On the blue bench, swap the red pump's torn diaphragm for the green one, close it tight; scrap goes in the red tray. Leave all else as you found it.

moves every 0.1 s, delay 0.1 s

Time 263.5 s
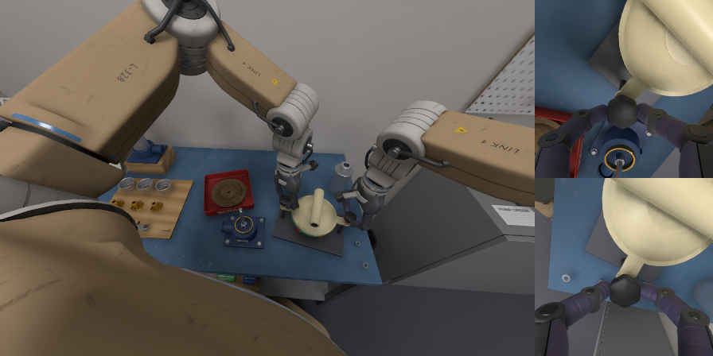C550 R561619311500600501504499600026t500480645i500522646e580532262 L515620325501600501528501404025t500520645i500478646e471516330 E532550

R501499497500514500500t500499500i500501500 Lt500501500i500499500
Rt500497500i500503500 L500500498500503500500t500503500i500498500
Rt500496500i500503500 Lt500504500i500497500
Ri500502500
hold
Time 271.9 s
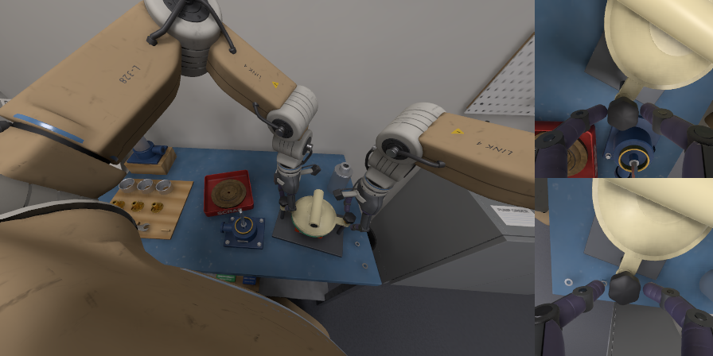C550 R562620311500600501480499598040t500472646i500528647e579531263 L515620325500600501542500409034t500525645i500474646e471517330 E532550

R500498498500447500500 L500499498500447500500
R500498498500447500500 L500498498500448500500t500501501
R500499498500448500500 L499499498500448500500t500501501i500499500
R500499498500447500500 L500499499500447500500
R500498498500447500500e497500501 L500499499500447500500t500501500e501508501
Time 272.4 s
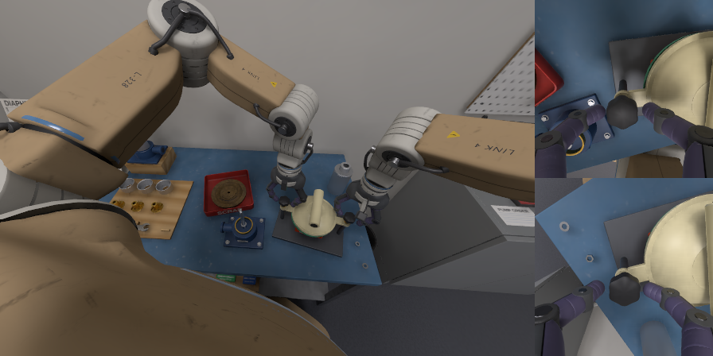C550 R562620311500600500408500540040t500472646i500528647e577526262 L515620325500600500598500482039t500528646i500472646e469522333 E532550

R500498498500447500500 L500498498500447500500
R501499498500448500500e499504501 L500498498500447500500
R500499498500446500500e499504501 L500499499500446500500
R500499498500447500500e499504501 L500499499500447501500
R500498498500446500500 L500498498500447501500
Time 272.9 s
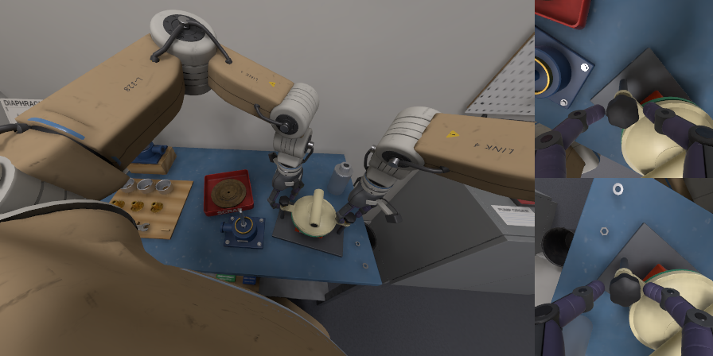C550 R562619311500600500410500457040t500472646i500528647e577526262 L515620325500600500578500563040t500529646i500472646e468525334 E532550

R500498498500448500500e498502501 L500498498500448500500e501501500
R500499498500446500500 L500499498500446500500
R501499498500447500500e499504501 L500499499500447500500e501501500
R500499498500447500500e500504501 L499499499500447500500e501499500
R500499498500446500500e499503501 L500498499500446500500
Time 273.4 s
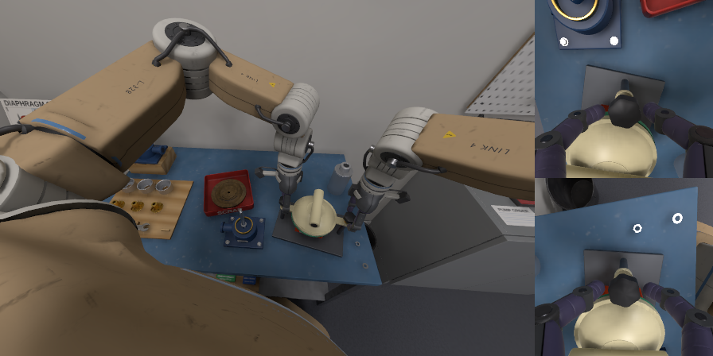C550 R562620311500600499492499400040t500472646i500528647e576527262 L515620325500600499485501599040t500529646i500472646e468527334 E532550

R500499498501447500500e499501500 L500498498500447500500e501505500
R500498498501448500500e500502500 L500499498500447500500e502500499
R500498498500448500500e499503501 L500498499500448500500
R501499498500450500500 L500498499500450500500e500501500
R500499498500467500500e500502501 L499499499500468500500
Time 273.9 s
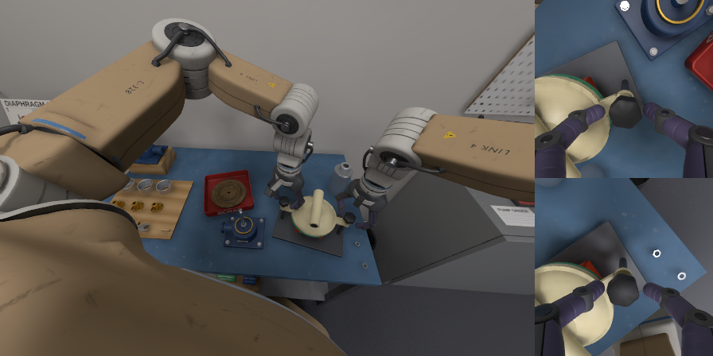C550 R562620311501600500570499428040t500472646i500528647e577527263 L515620325500600499416501554040t500529646i500472646e467527334 E532550

L500499498500487500500
hold
Rt500505500i500495500 Lt500495500i500504500
Lt500491500
Rt500505500i500495500 Lt500496500i500504500
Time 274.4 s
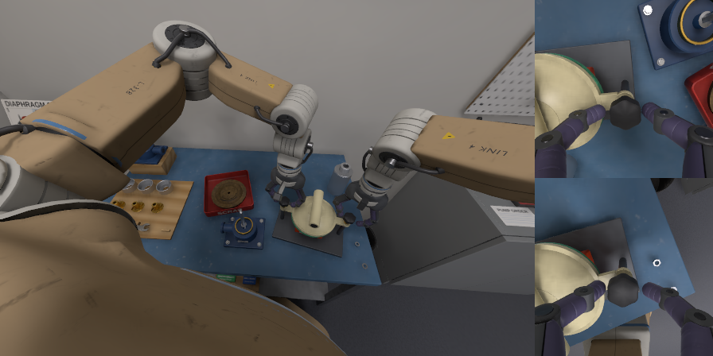C550 R562620311501600500582499443036t500474646i500526647e577527263 L515621325500600499407501536035t500526646i500474646e467528334 E532550

Rt500499500i500495500 Lt500501500i500504500
Rt500501500i500498500 Li500504501
Rt500516494i500478491 Li500504500
Rt500531485i500458476 Lt500492498i500509497
Rt500540476i500448461 Lt500475491i500531485
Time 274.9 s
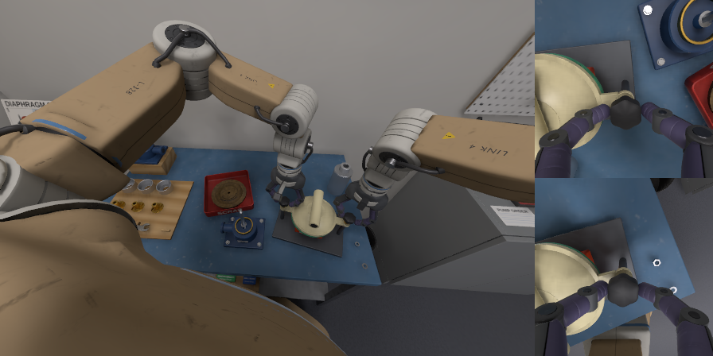C550 R562620311501600500582499443027t500477645i500520646e577527263 L515621325500600499407501536029t500525646i500479646e467528334 E532550

Rt500539477i500449462 Lt500463481i500547469
Lt500461477i500551462
R501497498t500538478 Lt500461478
Lt500463479i500550464
hold
Li500550465
hold
R501497498501503500500 L500498498500504500500
R501497498501521500500 L500498498500521500500
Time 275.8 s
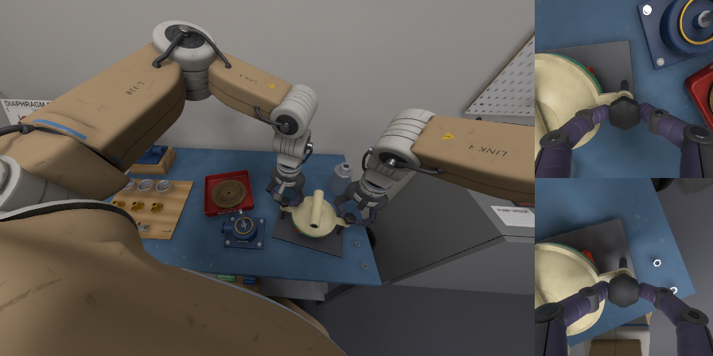C550 R562620311501600500582499443026t500478645i500520646e577527262 L515621325500600499407501537025t500522645i500480646e467528334 E532550

R501497498500541500500 L500498498500540500500
R501497498500552500500 L500498498501551500500
R501497498500554500500 L501498499501553500500e505490496
R501497498500554500500 L501498499500554500500
R501497498500555500500e498505502 L501498499500554500500
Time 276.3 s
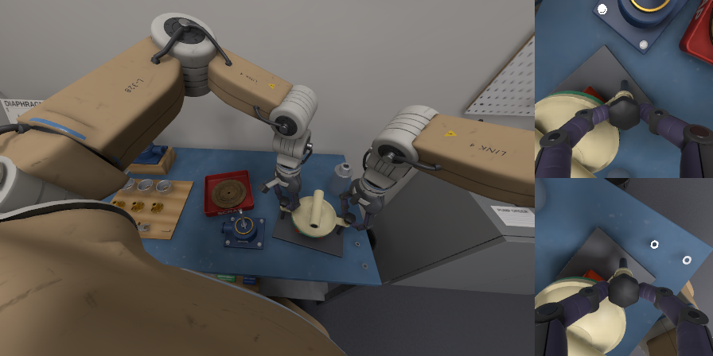C550 R562620311501600499520499402026t500479645i500521646e578532263 L515620325500600499457501590025t500522645i500480646e469523333 E532550

R501497498500555500500e498500501 L501498499501554500500
R501497498501554500500e500498499 L501498498501554500500
R501497498501553500500e500500499 L501498498501552500500
R501497498500554500500e498502500 L501498499500553500500
R501497498500553500500e498501500 L501498498500552500500
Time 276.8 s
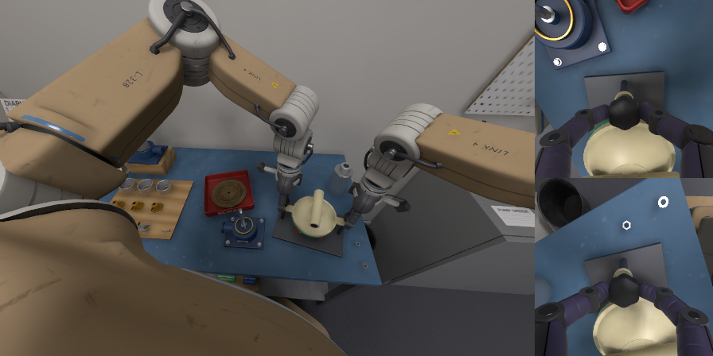C550 R562621311500600500430499429026t500479645i500521646e578533263 L515621325499600500550500587025t500522645i500480646e471519331 E532550

R501497498500553500500e498499500 L501498498501552500500
R501497498500553500500e497499501 L501498498501553500500e502497498
R501497498500554499500 L501498498500554500500
R501497498500554499500e498501500 L501498498500554500500e498504502
R501497498500554500500e499498501 L501498498500553500500
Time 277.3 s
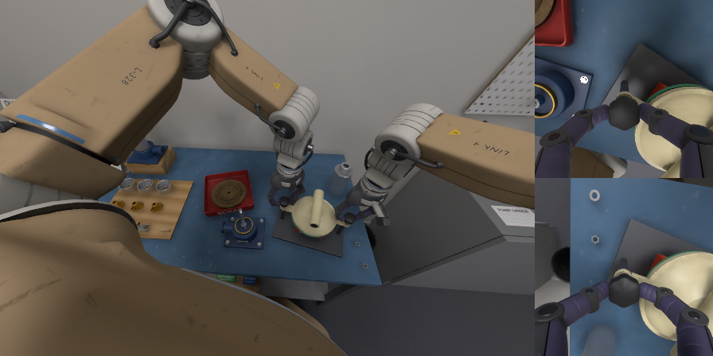C550 R562620311500600499401500517026t500479645i500521646e579533263 L515620325499600500600501510025t500522645i500480646e472517330 E532550

R501497498501553500500e499498500 L501498498500552499500e498502501
R501497498500554500500e499500501 L501498498500553499500
R501497498500554500500e497501501 L501498498500554500500e498502501
R501497498500553500500e498500500 L501498498500553500500
R501497498500553499500e497499501 L501498498500553500500e498502502
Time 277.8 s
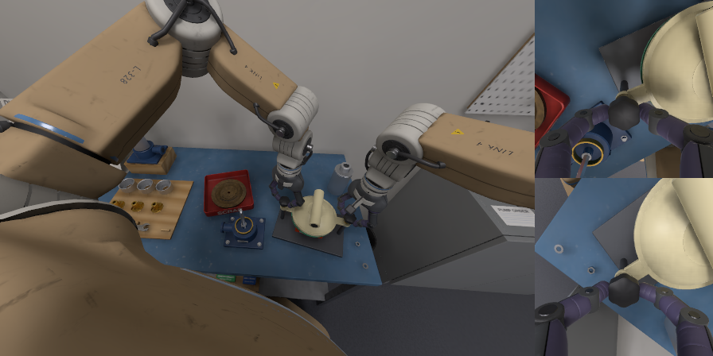C550 R562620311499600500457500590026t500479645i500521646e579532262 L515620325500600501566501425025t500521645i500479646e472516330 E532550

R501497498500550499500t500530486i500457475 L501498498500550500500t500471486i500541476e497504503
R501497498500532500500t500511496i500483494 L501498498500531500500t500490497i500516495
R501497498500513500500t500499500i500501500 L501498498500512500500t500501500i500499500
R501498498t500497500i500503500 Lt500503500i500497500
Rt500497500i500504500 Lt500504500i500497500
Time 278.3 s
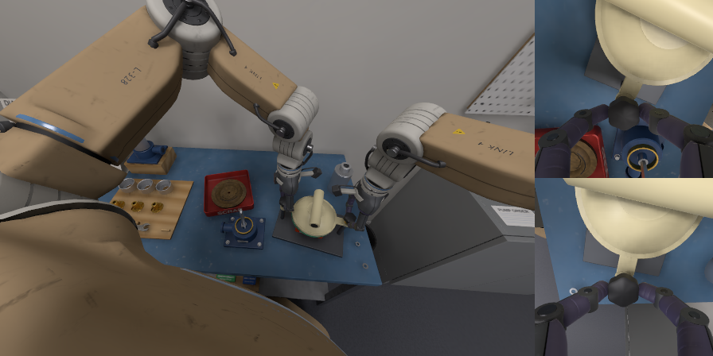C550 R562620311500600501514500599030t500476645i500522646e579533263 L515620325500600501515501401030t500523645i500477646e472517330 E532550

L500498499
Lt500501500
Ri500502500
R500499497500496500500t500499500i500502500 L499499499500496500500t500501500i500498500
R500499498500478500500t500498500i500502500 L500499499500479500500
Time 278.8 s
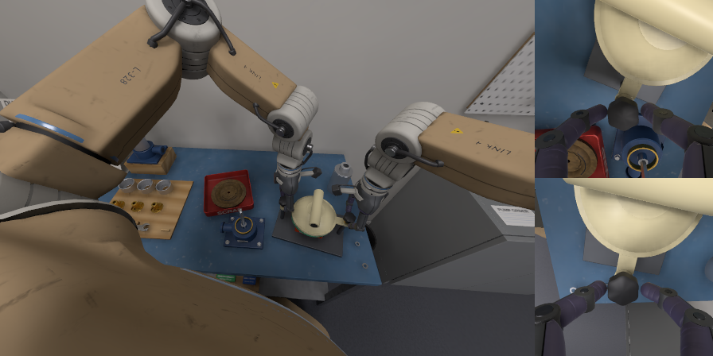C550 R562620311500600500512500599036t500474645i500526646e579533263 L515620325500600501517501401035t500526645i500474646e471517330 E532550

R500498498500459500500e497490501 L500499499500460500500t500502500i500498500
R499498498500449500500 L500498498500449500500t500502501
R500498498500447500500 L499498498500446500500i500499500
R500499498500448501500 L500499498500447500500
R501499498500447501500 L500499499500447500500
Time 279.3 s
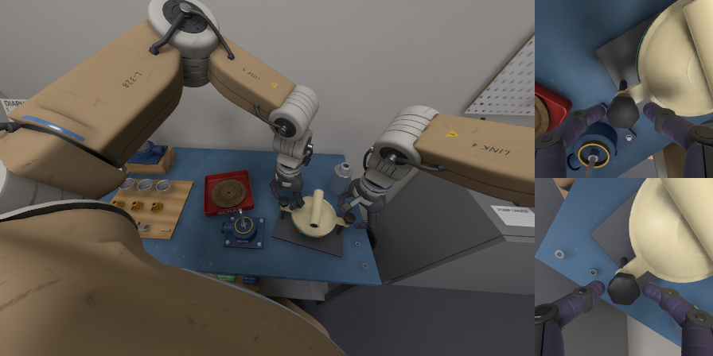C550 R562620311500600500434500575039t500472645i500527646e578528263 L515620325500600500585500447040t500529646i500472646e469522332 E532550

R501498498500446500500e498496500 L500499499500447500500
R500498498500447500500t500500501 L500498499501446500500
R500499498500447500500e498501501 L500499498500446500500
R500498498500447500500e499502501 L500498498500447500500
R500499498500446500500e501505502 L500499498500447500500
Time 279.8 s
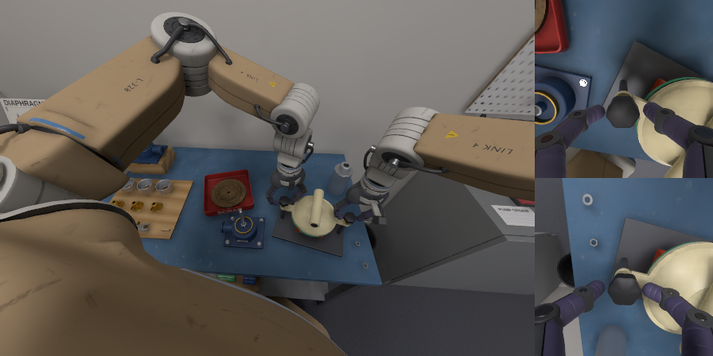C550 R562619311500600500400500498039t500472646i500527646e577526262 L515620325500600500595500530040t500529646i500472646e468526334 E532550

R499499498500448500500 L500499499500448501500e503500499
R500499498500447500500e497502501 L500498499500447500500
R501499498500447500500e499503501 L500498498500447500500e501501500
R501498498500446500500e499503501 L500498498500446500500e502498499
R500498498500448500500 L500499499500448500500
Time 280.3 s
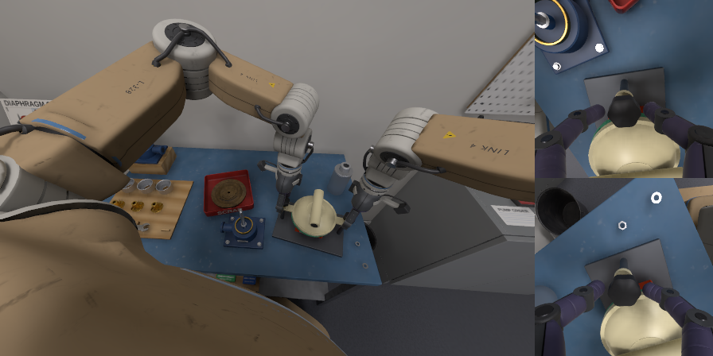C550 R562620311500600499444499417039t500472646i500527646e576527262 L515620325500600500531501595040t500529646i500472646e468527334 E532550

R500499498500448500500e499502501 L500499499500448500500e500500500
R500499498501447500500e500504500 L500499499500447500500e502500499
R500499498500447500500 L500498498500447500500
R501498498500448500500e499501500 L500498498500448500500e500502501
R500498498500447500500e501503500 L499499499500447500500e501500500
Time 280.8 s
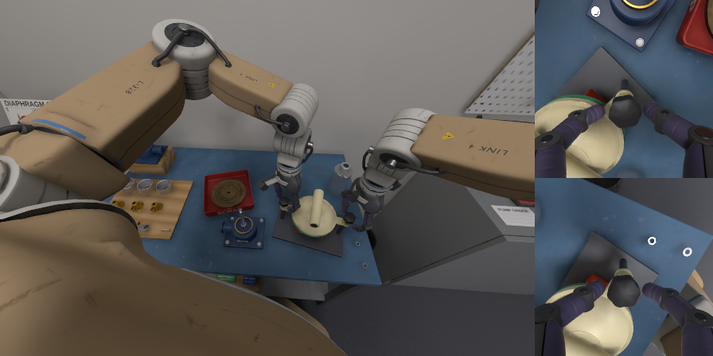C550 R562620311501600500542499409039t500472646i500527646e576526263 L515620325500600499434501575040t500529646i500472646e467527334 E532550

R500499498500450500500e501505501 L500499499500450500500
R500499498500468500500 L500498498500468500500
R500499498500487500500 L500498498500487500500
hold
Rt500506500i500496501 L500499499t500495500i500505500
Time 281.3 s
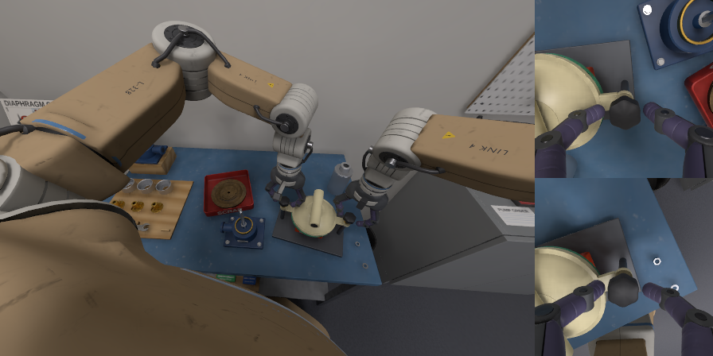C550 R562620311501600500580499440039t500472646i500527646e576527263 L515620325500600499407501536040t500529646i500472646e467528334 E532550

hold
Rt500506500i500495500 Lt500495500
Rt500501500i500494500 Lt500499500i500505500
Rt500505498i500493498
Rt500519493i500475490 Lt500492497i500509497
Rt500531485i500460477 Lt500475490i500531485
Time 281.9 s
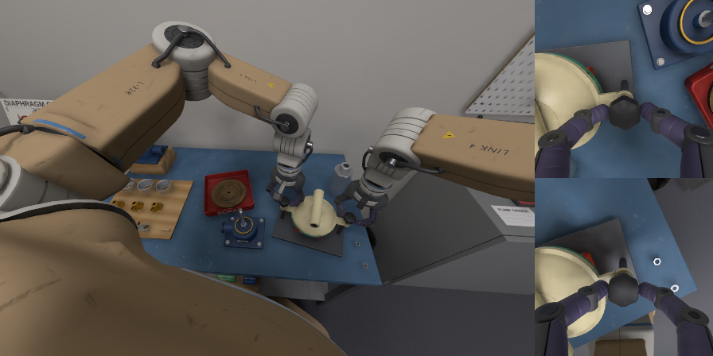C550 R562620311501600500580499439028t500477646i500521647e576526262 L515620325500600499407501536029t500524646i500478647e467528334 E532550

Rt500534482i500456473 Lt500463480i500547469
Ri500456473 Lt500460476i500551462
Lt500461477i500551463
Rt500533483i500455473 Lt500462478
Ri500455472
Li500551464
R501498498500504500500 L501497498500504500500
R501498498500521500500 L501497498500521500500
R501498498501541500500 L501497498500540500500
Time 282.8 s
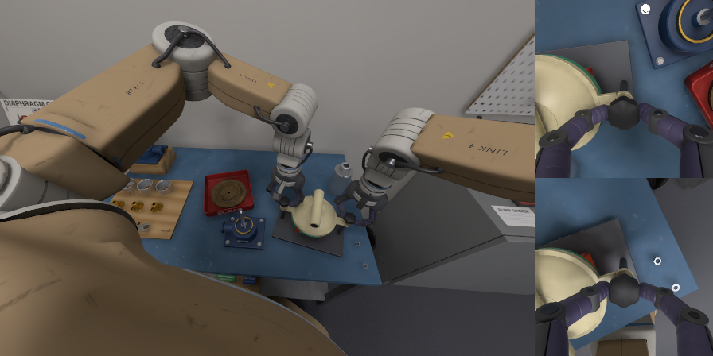C550 R562620311501600499577499436026t500479645i500521646e576527262 L515620325500600499409501540025t500521645i500479646e467528334 E532550

R501498498501551500500 L501498498500551500500
R501498498500552500500 L501498498500553500500e505488496
R501498498500553500500 L501497498500554500500
R501498498500553500500e498506502 L501497498501554500500
R501498498500553500500 L501497498501553500500
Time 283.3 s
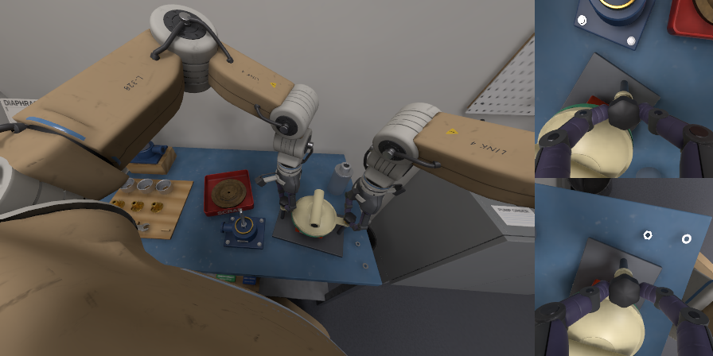C550 R562620311500600499487499401026t500479645i500521646e578532263 L515620325500600499485501599025t500521645i500479646e469523332 E532550

R500498498500552500500e498500501 L501497498500553500500
R500498498501553500500 L501497498500554500500
R500497498501552500500e500500500 L501497498500553500500
R500498498500554500500e497499502 L501497498500554500500
R500498498500554500500e496497500 L501498498501554500500
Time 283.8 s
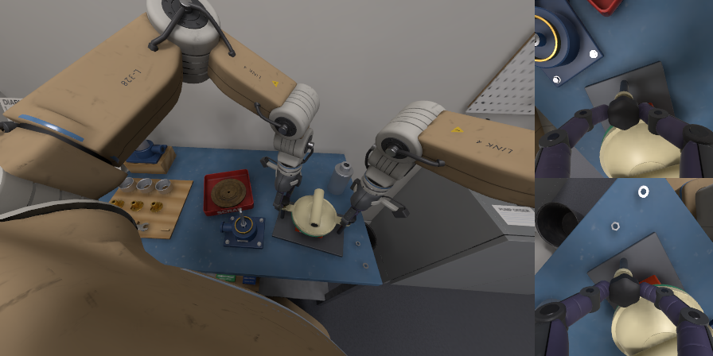C550 R562620311500600500417500444026t500479645i500521646e579533262 L515621325499600499564501577025t500521645i500479646e470520331 E532550

R500498498500553500500 L500497498501554499500t500463479e503497497
R501498498500552500500e499502501 L501497498500554500500
R501498498500552500500e498500500 L501498499500553500500e500501500
R501498498500554500500e499499500 L501497498500554500500
R501498499500553500500 L500497498500553500500t500464479i500550465e499501501
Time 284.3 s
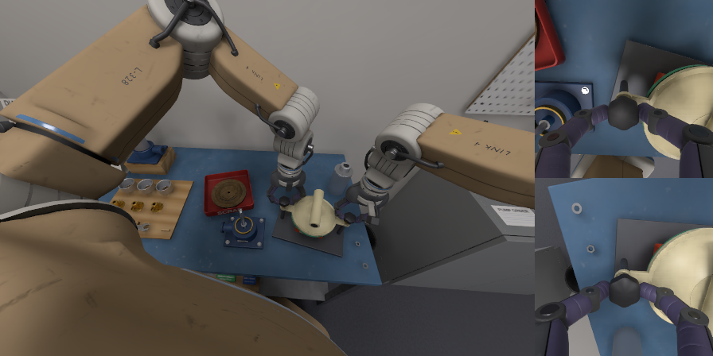C550 R562620311499600500410499544026t500479645i500521646e579532263 L515621325499600501599501483025t500521645i500479646e472517330 E532550

R501498499500554500500e498501501 L501498499500554500500e498503502
R501498499500553499500e497499501 L501498499500553500500
R501498499500553499500e498499500 L501497499500553500500e500501501
R501498499500553500500e498501501 L501497499500553500500t500463479i500551464
R501498499500550500500t500525489i500464482e498500501 L501498499500550499500t500471486i500542476
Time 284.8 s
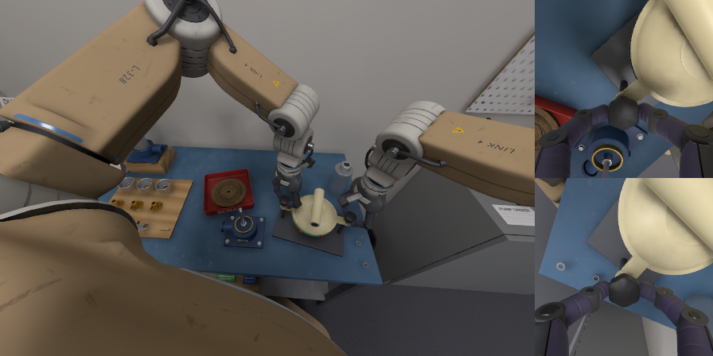C550 R562620311499600500483500599026t500479646i500521646e579532263 L515621325500600501543501410025t500521645i500479646e472517330 E532550

R501498498501532500500t500509497i500487496 L501497498500533499500t500489497i500516495
R501498498500513500500t500499500i500501500 L501497499500513500500t500501500i500499500
R501498498500502500500t500497500i500503500 Lt500503500i500497500
Rt500496500i500505500 Lt500504500i500496500
Rt500496500i500505500
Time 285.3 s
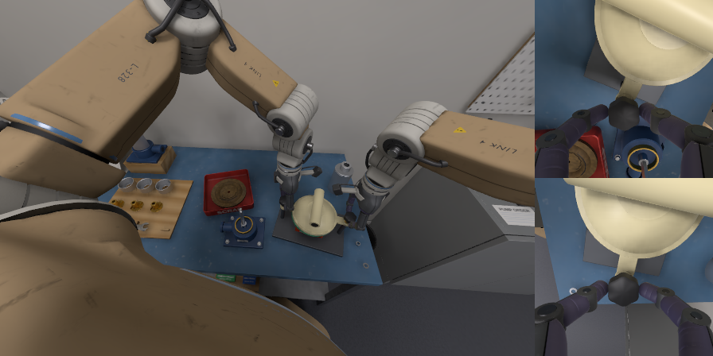C550 R562619311500600501513499599032t500475646i500524646e579531262 L515619325501600501515501401032t500524646i500476646e472515329 E532550

hold
Lt500501500i500498500
R500499498500496500500 L499499498500496500500t500502500
R500499498500479500500 L499499498500479500500
R500498498500460500500 L500499498500460500500
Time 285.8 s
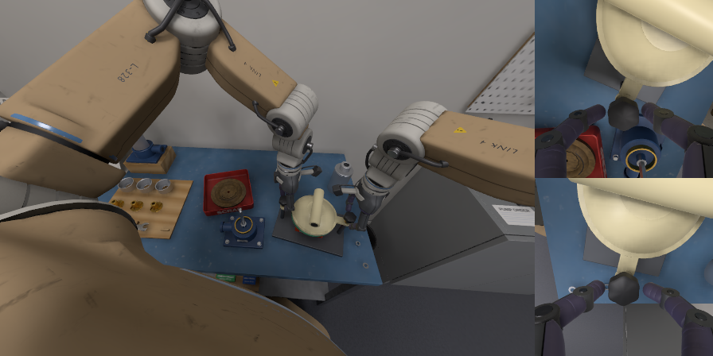C550 R562619311500600501500499600040t500472646i500528646e579531262 L515619325500600500527500404038t500528646i500473646e471515330 E532550

R500498498500450500500 L500498499500449500500
R500498498500447500500 L500498499500447500500
R500499498500446500500e494487500 L500499499500446500500
R501499498500447500500e496492501 L500499498500447500500
R500498498500447500500e496498501 L500499499500447500500
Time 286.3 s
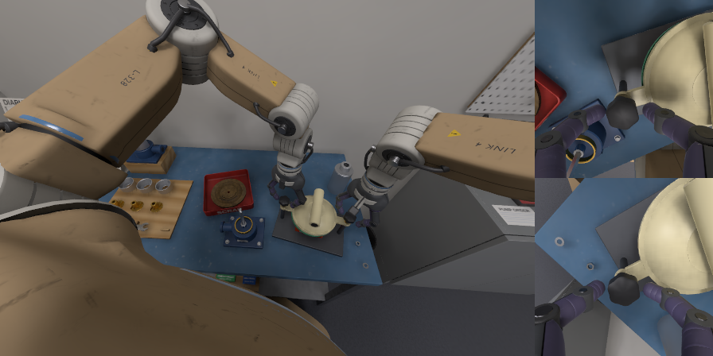C550 R562619311500600500426500568040t500472646i500528646e577527262 L515620325500600500589500455039t500528646i500473646e470520332 E532550

R500499498500446500500e498502501 L500499499501446500500
R500499498500447500500e498503501 L499499498500447501500
R500498498500447500500e498502501 L500498498500447500500
R500499498500448500500e498501501 L500498499500448500500
R500499498500447500500e497501501 L500499499500447500500
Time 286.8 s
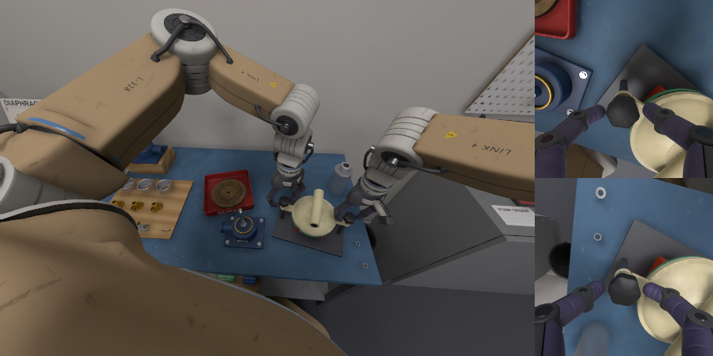C550 R562620311500600499402500479040t500472646i500528646e577526262 L515620325500600500588500547039t500528646i500472646e468525333 E532550

R500499498500447500500e498502501 L500499498500447500500
R500498498500447500500e499503501 L500499498500447500500e502501500
R500499498500446500500e501504502 L500498499500446500500
R501499498500447500500 L500498499500447500500e502500499
R501499498500447500500e498501500 L500499498500447501500e502499500
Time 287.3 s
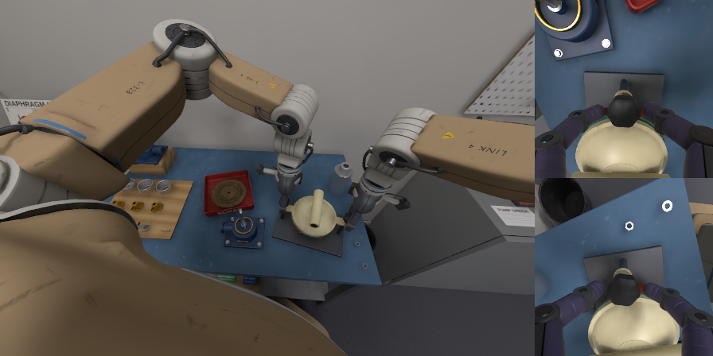C550 R562620311500600499460499408040t500472646i500528646e576527263 L515621325500600500513500599039t500528646i500472646e468527334 E532550

R500498498501447500500e501503500 L500499498500447500500
R500498498501447500500 L500498499500447500500e500500500
R501498498500447500500e499502501 L500498499500447500500
R500499498500446500500 L500498499500446500500
R500499498500450500500e499502500 L500499499500450500500e501500500
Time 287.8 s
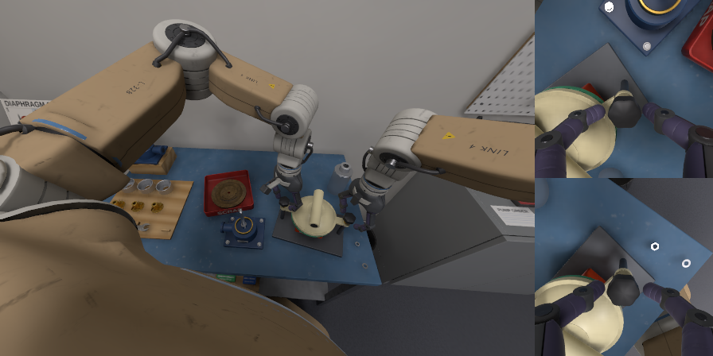C550 R562620311501600500551499414040t500472646i500528646e576527263 L515621325500600499427500569039t500528646i500472646e468528334 E532550

R500499498500467500500 L500499498500467500500
L500498498
hold
Rt500505500i500495500 Lt500496500i500504500
hold
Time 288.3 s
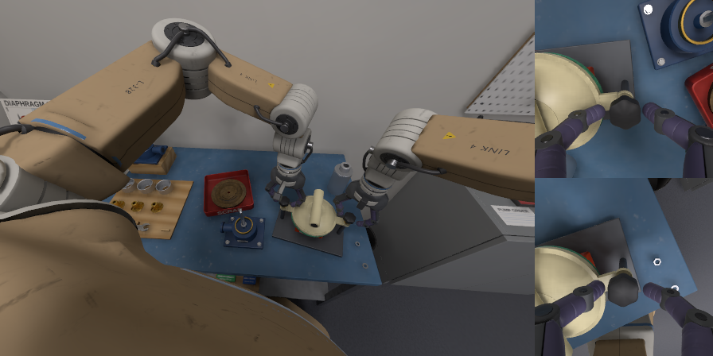C550 R562620311501600500580499440038t500473646i500527646e576526262 L515620325500600499407501536037t500527646i500473646e467527334 E532550

Rt500505500i500495500 Lt500496500i500504500
Rt500501500i500495500 Lt500501500i500504500
Ri500495500 Li500504500
Rt500509498i500489497 Li500504500
Rt500525490i500468485 Lt500485495i500521492
Rt500537479i500452468 Lt500469487i500540478
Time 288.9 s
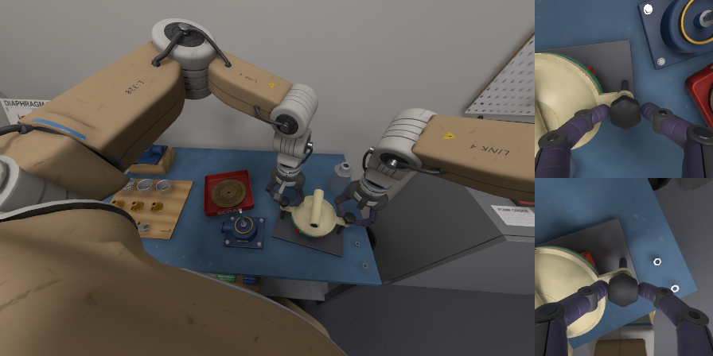C550 R562620311501600500580500440027t500477646i500521646e576526262 L515620325500600499407501536028t500525645i500480646e467527334 E532550

Rt500537478i500451466 Lt500460478i500551462
Rt500536480i500452468 Lt500462478
Rt500535481i500452469 Lt500462478i500552461
hold
Ri500453469
R501498498500504500500t500534482i500453470 L500498498500503500500
R501498498500523500500 L500498498500521500500
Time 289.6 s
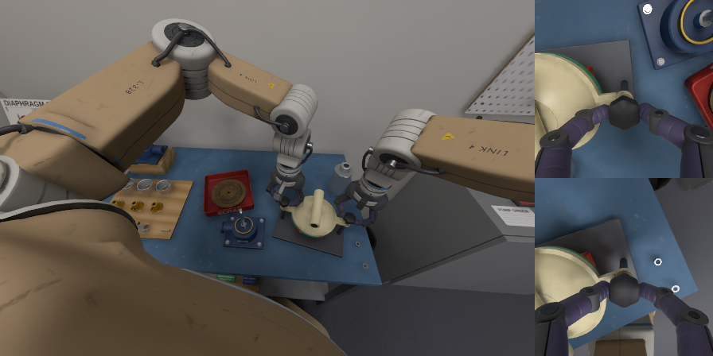C550 R562620311501600500579499439026t500479645i500521646e576526262 L515621325501600499407501536025t500522645i500480646e467527334 E532550

R501498498501544500500 L500498498500540500500e504492497
R501498498501555500500 L501498498500551500500
R501498498500558500500 L501498498501553500500
R501498498500559500500 L500498499501554500500
R501498498500558500500e499506501 L500498499500553500500e507490495
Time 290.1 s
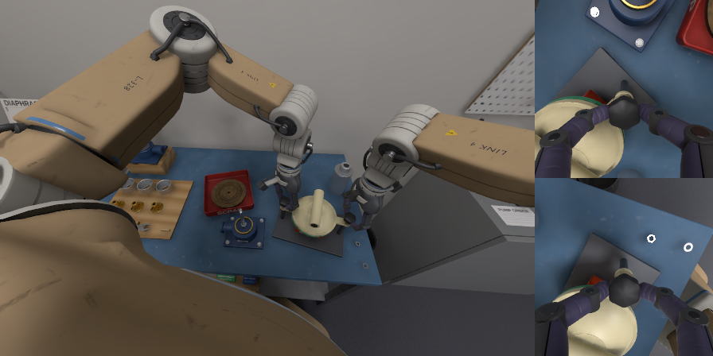C550 R562620311500600499509499400026t500479645i500521646e578531263 L515621325500600500457501590025t500522645i500480646e468524333 E532550

R500498498500559500500 L501498499500554501500
R500498498500558500500e497501500 L501498499501553500500
R500498498500558500500e498498501 L501498499501553500500
R500498498500557500500e499498501 L501498499500553500500
R500498498500558500500 L501498499500553500500e503495497
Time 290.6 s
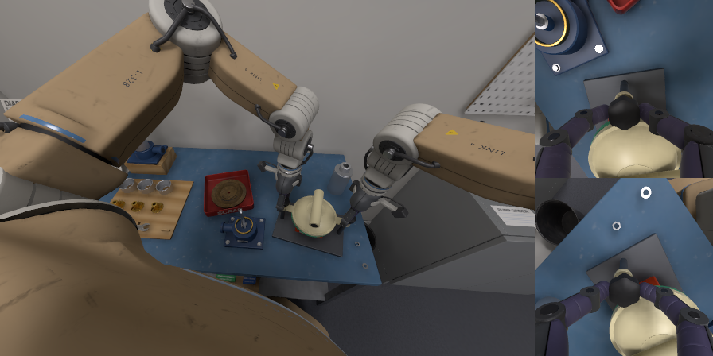C550 R562620311500600499419499442026t500479645i500521646e578533263 L515621325499600500549501587025t500522645i500480646e471519331 E532550

R501498498500559500500e500501500 L501498499500553499500e501499499
R501498498500559500500 L501498499500553499500
R500498498500559499500e499499500 L501498498501554500500e500501501
R501498498500559499500e498499501 L501498498501554500500
R501498499500558500500e498498500 L501498499500553500500e500503501
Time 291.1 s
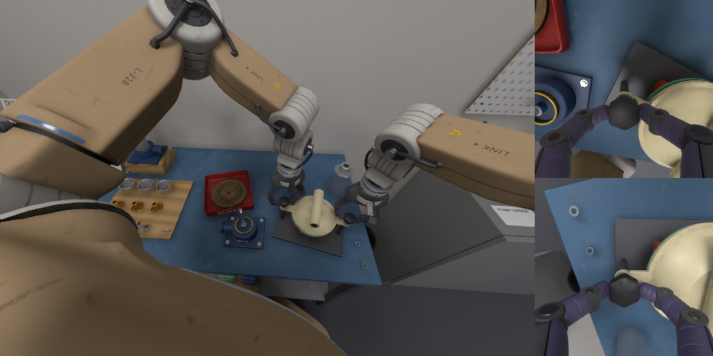C550 R562620311500600500409500541026t500479645i500521646e579533263 L515621325499600501599501511025t500521645i500479646e472517330 E532550

R501498499500559500500 L501498499500554500500
R501498499500557500500e499502500 L501498498500552499500e500502501
R501498498500558500500e499499500 L501498498500553499500e498502501
R501498498500554499500 L501498498500553500500
R501498498500536499500e498501501 L501498498500554500500e500502501
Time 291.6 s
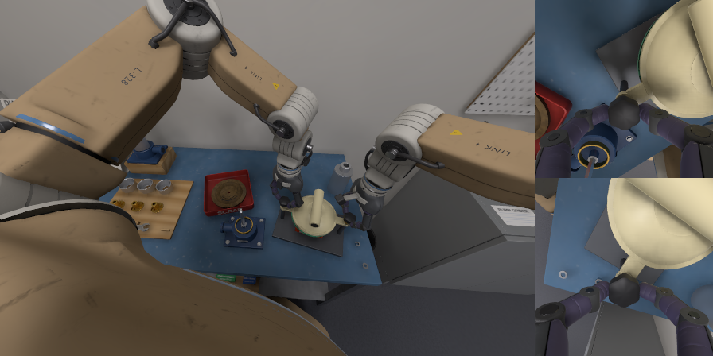C550 R562620311500600500498500600026t500479645i500521646e579533263 L515621325500600501559501419025t500521645i500480646e472516330 E532550

R501498498500514500500t500526488i500463480 L501498498500550500500t500471486i500543474
Rt500509497i500486495 L501498498500532499500t500489496i500517494
R501498498500500500500t500499500i500501500 L501498498500512500500t500501500i500499500
Rt500497500i500503500 Lt500503500i500498500
R501498498t500496500i500505500 Lt500504500i500497500
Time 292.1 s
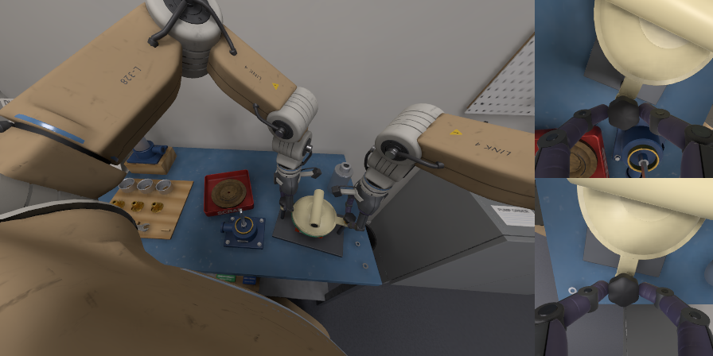C550 R562620311500600500510500599031t500476646i500523646e579533263 L515621325500600501515501401031t500524645i500477646e472516330 E532550

Rt500496500i500505500
Rt500496500 Lt500501500
Rt500498500 Lt500499500
R500499498500497500500 L499498499500496500500t500500501i500498500
R500499498501479500500 L500498499500479500500t500501501
